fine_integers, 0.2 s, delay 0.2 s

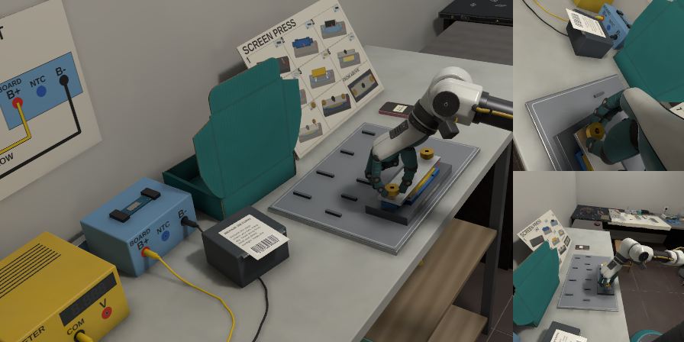R 468 -346 73, -1 1 -100, 93 37 0, 20, tips 16 30 124, 24 64 126, 6 66 126, -9 40 59, -21 40 54. Base. Camera 167 634 771, 45 -72 -53, -88 -46 -12
46795,-34567,7343,-17551,-25955,-28,1995,1564,2990,12414,2372,6381,12557,616,6589,12583,-950,3995,5871,-2112,3956,5356,0,0,0

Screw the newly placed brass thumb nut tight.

46816,-34589,7394,-26965,-16094,46,492,1557,4296,12088,2226,5536,12320,575,5644,12251,-1048,4096,5632,-2092,4021,5212,-6,1,1
